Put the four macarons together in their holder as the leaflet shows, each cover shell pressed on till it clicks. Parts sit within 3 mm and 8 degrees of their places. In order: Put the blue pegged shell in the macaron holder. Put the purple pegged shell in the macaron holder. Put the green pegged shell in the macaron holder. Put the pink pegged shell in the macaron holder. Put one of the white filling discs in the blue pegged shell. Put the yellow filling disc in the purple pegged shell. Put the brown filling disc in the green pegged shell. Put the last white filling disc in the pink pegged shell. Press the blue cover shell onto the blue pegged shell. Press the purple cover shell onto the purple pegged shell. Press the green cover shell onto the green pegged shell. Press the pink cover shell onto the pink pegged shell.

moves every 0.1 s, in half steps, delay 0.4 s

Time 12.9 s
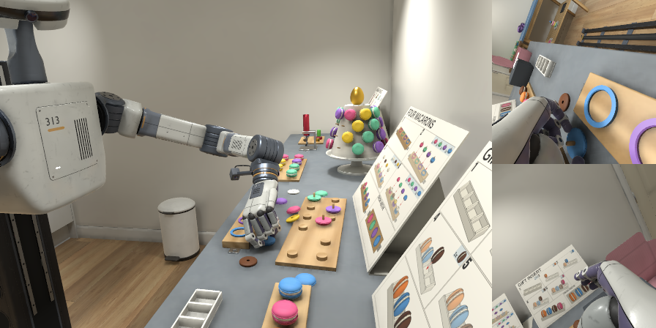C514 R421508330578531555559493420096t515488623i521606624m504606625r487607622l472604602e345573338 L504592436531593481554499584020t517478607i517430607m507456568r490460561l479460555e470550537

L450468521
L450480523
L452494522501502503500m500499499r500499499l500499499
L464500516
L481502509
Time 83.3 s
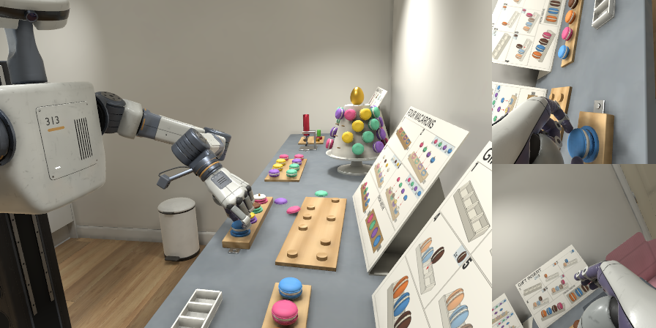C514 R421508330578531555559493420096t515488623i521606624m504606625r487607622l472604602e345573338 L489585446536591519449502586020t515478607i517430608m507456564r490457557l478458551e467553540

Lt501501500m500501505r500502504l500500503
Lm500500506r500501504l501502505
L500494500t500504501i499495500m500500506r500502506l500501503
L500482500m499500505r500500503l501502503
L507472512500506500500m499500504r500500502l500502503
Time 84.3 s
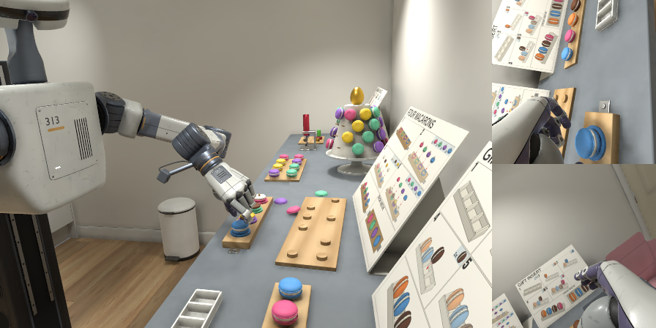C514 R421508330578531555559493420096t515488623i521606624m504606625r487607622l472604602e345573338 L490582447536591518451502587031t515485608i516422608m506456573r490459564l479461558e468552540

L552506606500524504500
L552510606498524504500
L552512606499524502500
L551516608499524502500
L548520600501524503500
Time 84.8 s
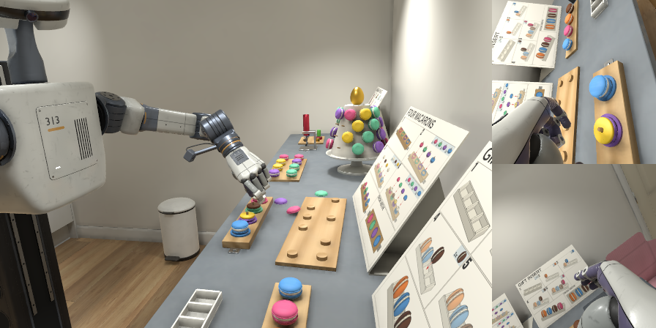C514 R421508330578531555559493420096t515488623i521606624m504606625r487607622l472604602e345573338 L500578469537592512469500595031t515485608i516422608m506456574r490460566l479461559e457542563

L546524594501524503500
L540524576501526503500
L528526557499526502500e496498503
L515522534500520500500
L508512517
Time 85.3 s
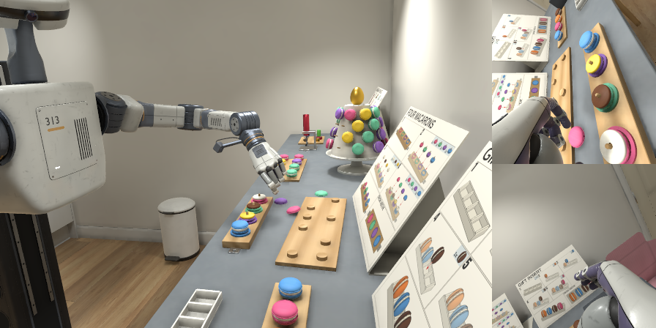C514 R421508330578531555559493420096t515488623i521606624m504606625r487607622l472604602e345573338 L512581491537593504487501599031t515485608i516422608m506456574r490460566l479461559e443534578

L501504503502504501500
hold
hold
L500514500
L501526498
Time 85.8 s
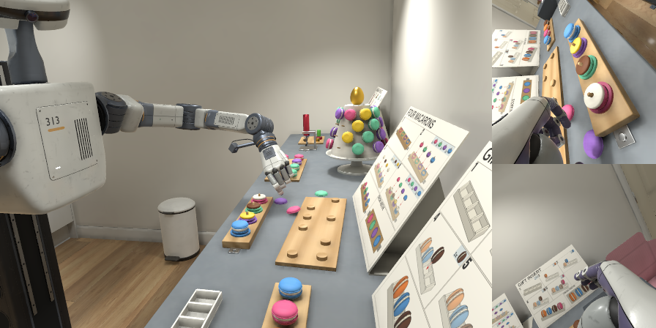C514 R421508330578531555559493420096t515488623i521606624m504606625r487607622l472604602e345573338 L518586504536593498504501600031t515485608i516422608m506456574r490460566l479461559e441534580

L501534498
L501532498
L500526500
L500520500
L500508500501500498500
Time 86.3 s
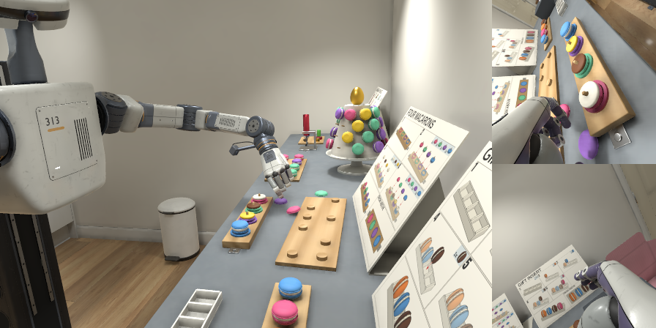C514 R421508330578531555559493420096t515488623i521606624m504606625r487607622l472604602e345573338 L518590504536593498504500600031t515485608i516422608m506456574r490460566l479461559e442535579

L500504500
L500500500
hold
hold
Lt501496498i501505499
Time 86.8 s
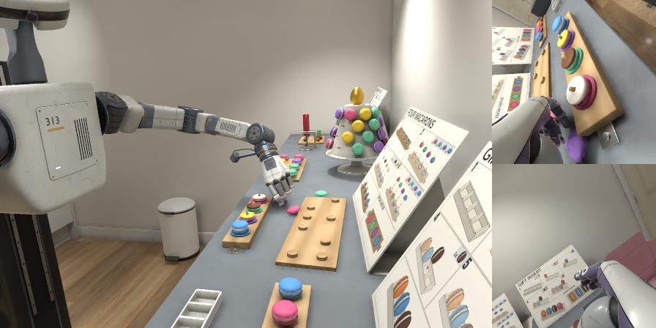C514 R421508330578531555559493420096t515488623i521606624m504606625r487607622l472604602e345573338 L518594503536593499504500600031t515485608i516422608m506456574r490460566l479461559e442537578

hold
Lt501495499i501505499
Lt500496500i500505500
Li500505500
Lt500498500i500505500
Lt500503500i500501500
Lt500499499i500503499m500500499r500499499
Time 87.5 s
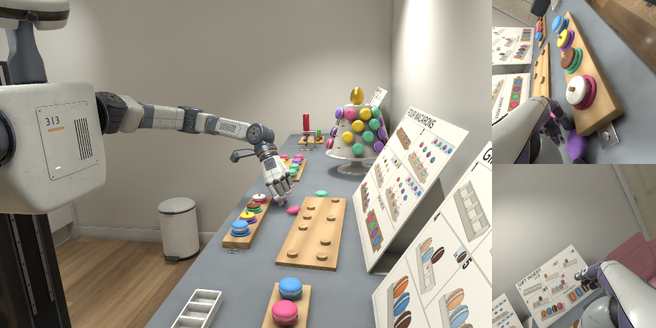C514 R421508330578531555559493420096t515488623i521606624m504606625r487607622l472604602e345573338 L518594503536593499504500600024t516481606i517426607m506456574r490460566l479461559e442537579

Lt501495499i501506498m500500497r500500497l501499498
Lt501493499i501506498
L500496500t501493498i501508497m500500497r500500497l501500497
L500490500t501492498m500500497r500500497l500500498
L499474497t501492497i502509496m500500497r500500497l500500498
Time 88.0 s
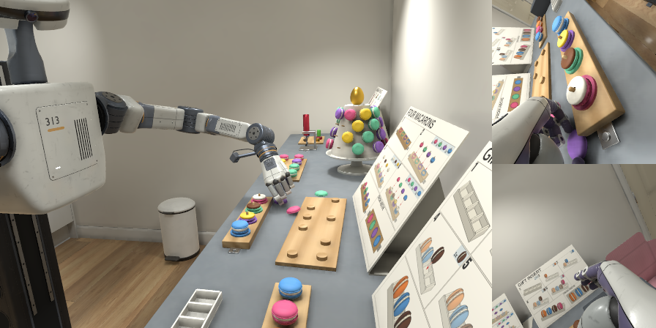C514 R421508330578531555559493420096t515488623i521606624m504606625r487607622l472604602e345573338 L518594503536593499504500600021t516480606i517431607m506456574r490460566l479461559e442537578

L496456494500498500500t500491497m500500497r500500497l500500498
L490440480
L478436463500498500500m500500497r500499497l500499498
L468438445500498500500
L461448433i501510496m500500497l500499498
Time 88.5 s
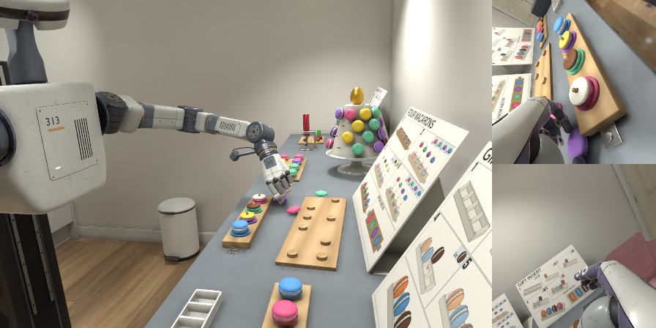C514 R421508330578531555559493420096t515488623i521606624m504606625r487607622l472604602e345573338 L518592503536593499504500600020t517479607i517431608m506456569r490460561l479460555e442536579

L456462424499498502500m500499498r499499499e522492486
L453472421
L451482420500498500500
L452490418500498500500m500499499r500499499l500499499
L450496417
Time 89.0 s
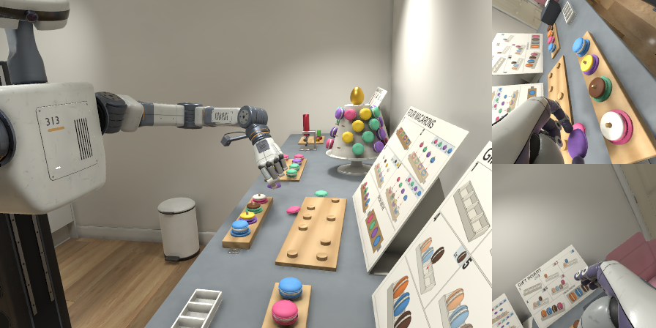C514 R421508330578531555559493420096t515488623i521606624m504606625r487607622l472604602e345573338 L512578494536593499503500600020t516478607i517431608m506456565r491459557l479459552e444533578

L452502418500498500500
L457510427500498500500
L467518443500498500500
L479518464
L490510484498498499500
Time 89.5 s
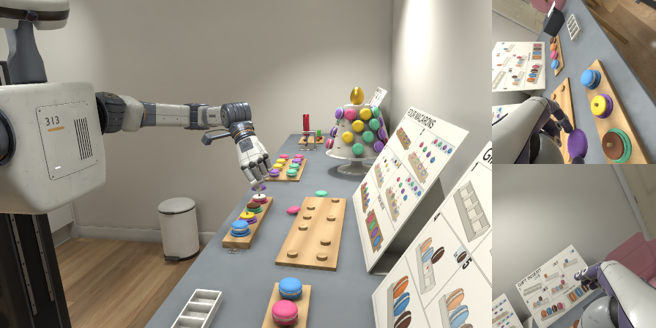C514 R421508330578531555559493420096t515488623i521606624m504606625r487607622l472604602e345573338 L502574476536593500501500600021t516479607i517431608m506455563r490458556l478458551e451534572

hold
hold
hold
L502512501502500501500
L503524499503500499500
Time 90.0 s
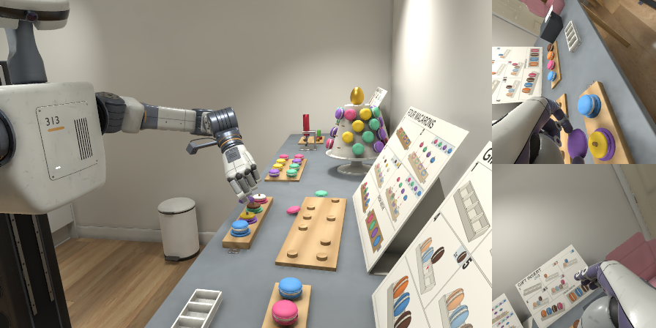C514 R421508330578531555559493420096t515488623i521606624m504606625r487607622l472604602e345573338 L493577462536593501499500600021t516479607i517431608m506454563r490458556l478458551e457538564

L501532498505500498500
L499530497
L500526500
L500518500
L500514500
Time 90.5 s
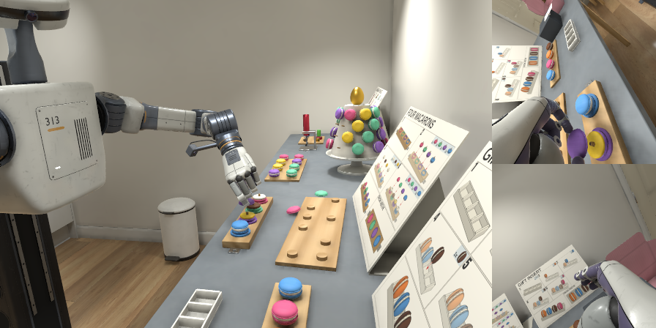C514 R421508330578531555559493420096t515488623i521606624m504606625r487607622l472604602e345573338 L493578462536593501499499600021t516479607i517431608m506454563r490458556l478458551e457539564

L500514500
L500510500
hold
Lt501491496i501509497r500499500
hold
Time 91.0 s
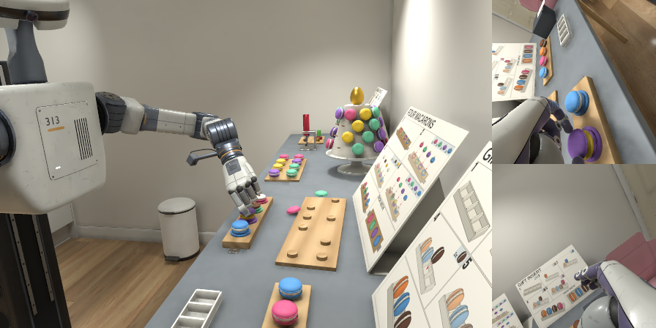C514 R421508330578531555559493420096t515488623i521606624m504606625r487607622l472604602e345573338 L493584462537593503499498600021t516479607i517431608m506454563r490458556l478458551e457542564

hold
L500508500t502489496i502512496
L500512500t502483493i503517492m500501501l500500501
L500516500t503481492i504520491
L502520501
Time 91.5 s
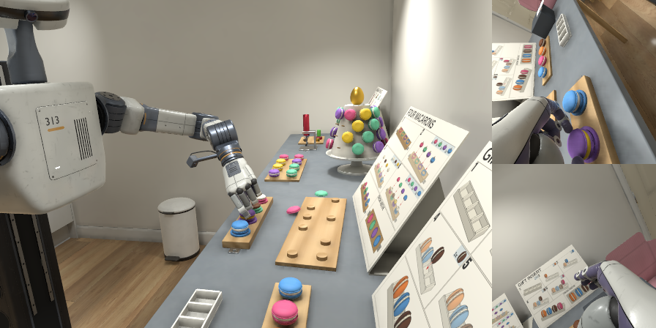C514 R421508330578531555559493420096t515488623i521606624m504606625r487607622l472604602e345573338 L493585462537593503499498600021t516478607i517431608m506454563r490457556l478458551e457542564

L502524501l501500500
L499526502i503520490m500499499
L500526500
hold
hold
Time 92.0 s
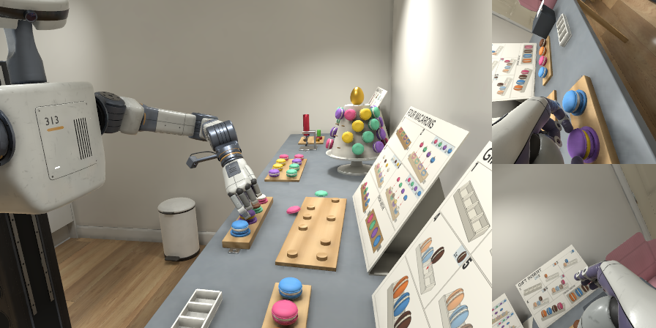C514 R420508330578531555559493420096t515488623i521606624m504606625r487607622l472604602e345573339 L494585462538593502499498600020t515478606i518430608m506455563r490457556l478458552e457542564

L501512503t503483495i502517493l500500499e503494499
L501500503t503486496i502515495
L502492501t503487496i502514495
L502488501t503488496i502512496
L500488500t502489496
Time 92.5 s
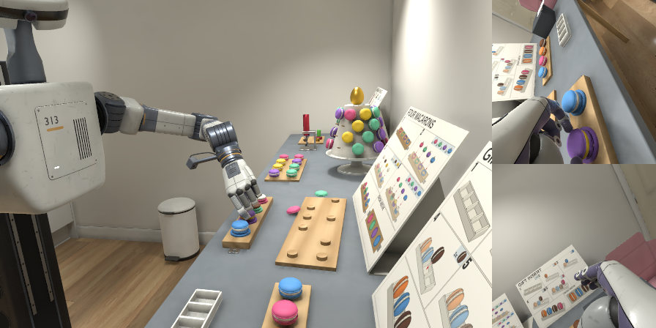C514 R420508330578531555559493420096t515488623i521606624m504606625r487607622l472604602e345574339 L493586462538592502499499600021t515478606i517430607m506454563r490457556l478458551e456543564

Li502511495
Lt501490496
Li502510496
hold
L500502500499500497500t500491497
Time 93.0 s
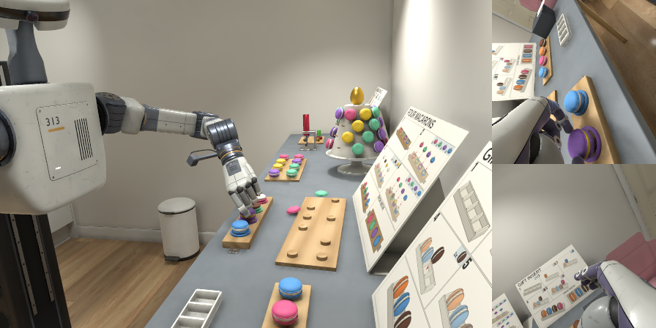C514 R421508330578531555559493420096t515488623i521606624m504606625r487607622l472604602e345573338 L494584462537593503499498600021t516478607i517431608m506454562r490457556l478458551e457541564

L498508499498500495500
L497510501498500495500
L499510502t501491496
hold
hold
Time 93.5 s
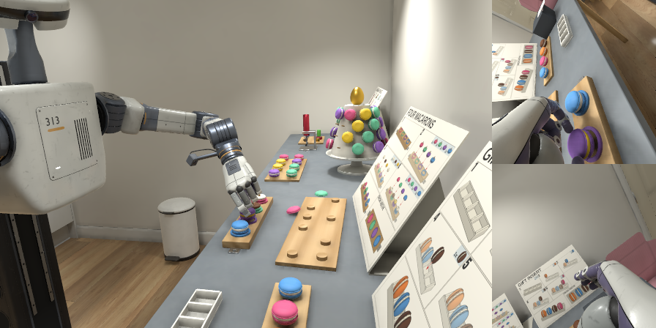C514 R421508330578531555559493420096t515488623i521606624m504606625r487607622l472604602e345573338 L494584462538592502499498600021t516478607i517431608m506454562r490457556l478458551e457541564

hold
L500502500t501495498i501506498
L500500500t500499500i500501500
Lt500502500i500498500
Lt500504500i500497500
Lt500503500
Lt500500499i499497500m500501504r500501502l500501501
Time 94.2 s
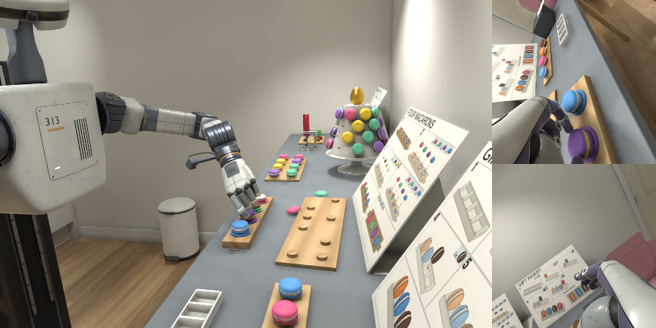C514 R421508330578531555559493420096t515488623i521606624m504606625r487607622l472604602e345573338 L493585462540592502499499600021t515478607i517431608m506454562r490457556l478458551e456542565

Lt501498499m500502507r500500504l501502505
L500494500t500504501i499494500m500502507r500501504l500502504
L500482500m500500506r500503504l501502504
L511472510t500504501m500500505r500502504l500501504
L528468526500498500500r500501505
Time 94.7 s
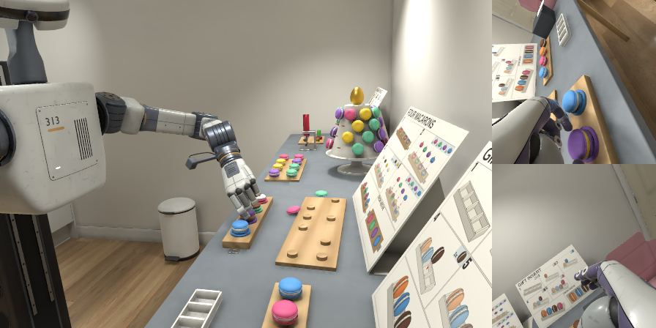C514 R421508330578531555559493420096t515488623i521606624m504606625r487607622l472604602e345573338 L493585462540592502499499600025t515481607i517427608m506455565r490458557l478459551e456542565

L551472546498494499500l500500503
L570480563498494499500
L582488576500494500500
L585494582499494502500
L589500583499494502500
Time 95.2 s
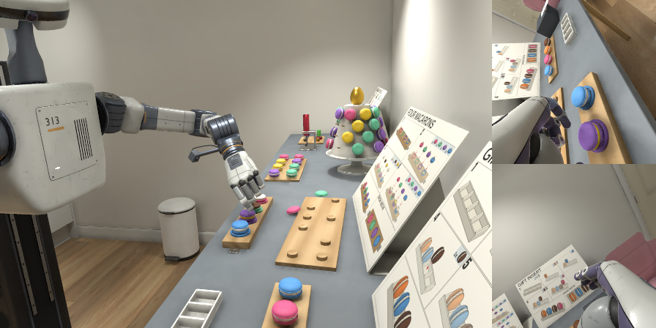C514 R421508330578531555559493420096t515488623i521606624m504606625r487607622l472604602e345573338 L496581464540592502498498600031t516485608i516421608m506457574r490460564l478461558e456539566

L589506583500494500500
L588510581500494500500
L588512581500494500500
L587514583500494500500e507498494
L587516583500494500500
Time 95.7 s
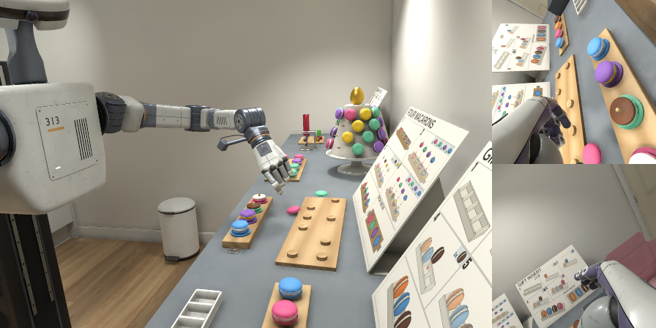C514 R421508330578531555559493420096t515488623i521606624m504606625r487607622l472604602e345573338 L517578484539592503493500600031t516485608i516421608m506457574r490460566l478461559e451535572

L583518578500494500500
L575520570500494500500
L562522557501494498500
L546522543501494498500
L529520527
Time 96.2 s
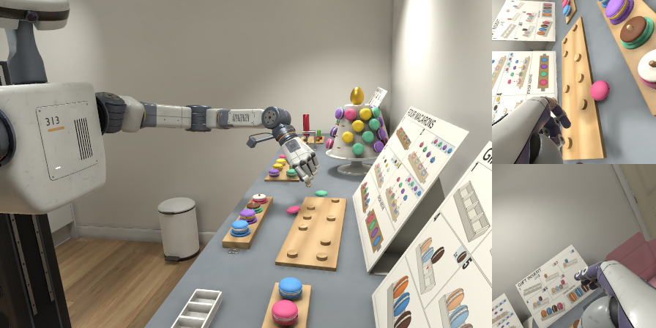C514 R421508330578531555559493420096t515488623i521606624m504606625r487607622l472604602e345573338 L536581502538592505488500599031t516485608i516421608m506457574r490460566l478461559e452535571

L514510513500496500500
hold
hold
hold
L501514498
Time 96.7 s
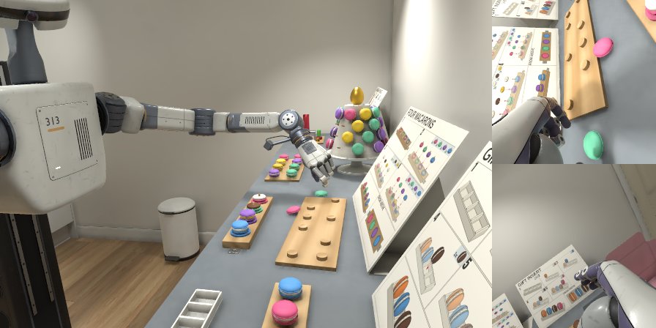C514 R421508330578531555559493420096t515488623i521606624m504606625r487607622l472604602e345573338 L550586515538592506484500599031t516485608i516421608m506457574r490460566l478461559e456538566

L502526496501502498500
L500536496
L501532498
L500526500
L500518500
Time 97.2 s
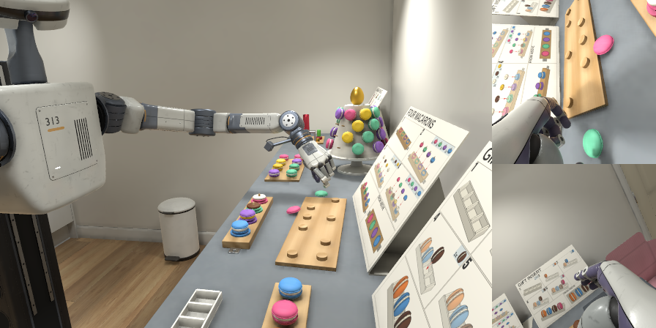C514 R421508330578531555559493420096t515488623i521606624m504606625r487607622l472604602e345573338 L551588515538592506483500599031t516485608i516421608m506457574r490460566l478461559e456539566

hold
L500504500
hold
hold
Lt500495498i500505499
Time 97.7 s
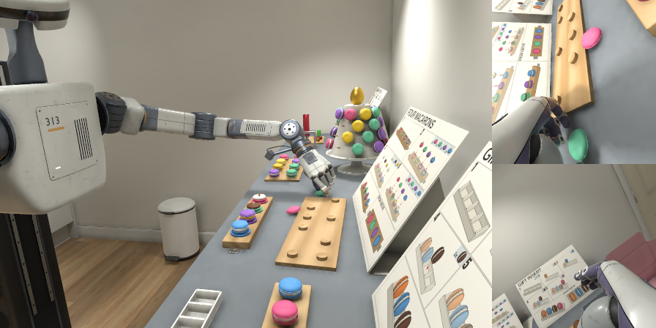C514 R421508330578531555559493420096t515488623i521606624m504606625r487607622l472604602e345573338 L551594515539592506484500599031t516485608i516421608m506457574r490460566l478461559e456542565

hold
Li501505500
Lt501496500i501505500
Li501505500
Lt501497500i501505500
Lt500502500i499500500
Lt500500499i500502499
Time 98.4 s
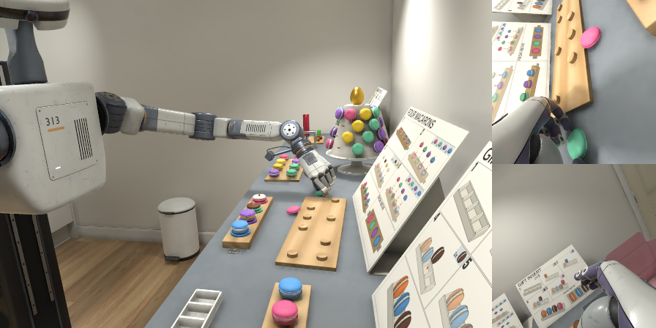C514 R421508330578531555559493420096t515488623i521606624m504606625r487607622l472604602e345573338 L551594515539592506484500599024t516481606i516426608m506457574r490460566l478461559e456542565

Lt500496499i501505498m500500497r500500497l501499498
Lt500492498i501508497
L500496500i501508497m500500497r500500497l501499497
L500490500t501492498i502509497m500500497r500500497
L496474498i502510497m500500497r500500497l500500498
L491456496m500500497r500500497l500500498e497478512
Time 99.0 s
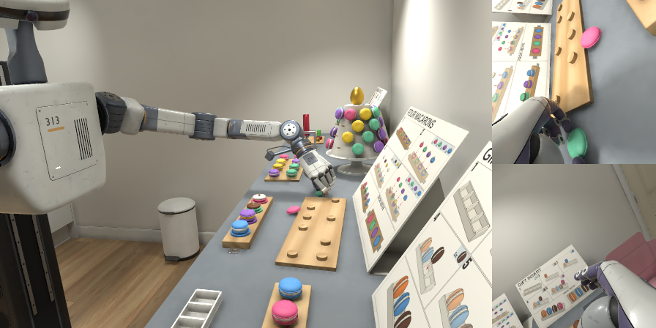C514 R421508330578531555559493420096t515488623i521606624m504606625r487607622l472604602e345573338 L551594515539592506484500599020t517479606i517430608m506457572r490460564l479461558e456542565

L476440485500502500500i501510496m500500497r500500497l500500498e491470520
L455436468t500491497m500500497l500499498e483468527
L436440457500504500500m500500497r500499498l500499498
L424450449l500499498
L420462445m500499498r500499498l500499498
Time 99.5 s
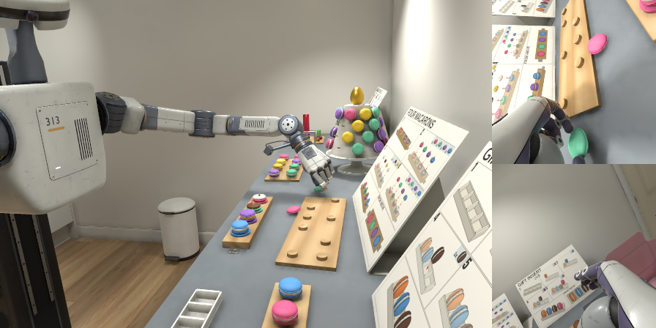C514 R421508330578531555559493420096t515488623i521606624m504606625r487607622l472604602e345573338 L550588514539592506484500599020t517479607i517431608m506456567r490460560l479460555e455540566

L415474441499502502500
L413482440
L412488442499504502500r499498499
L411492441
L412496442
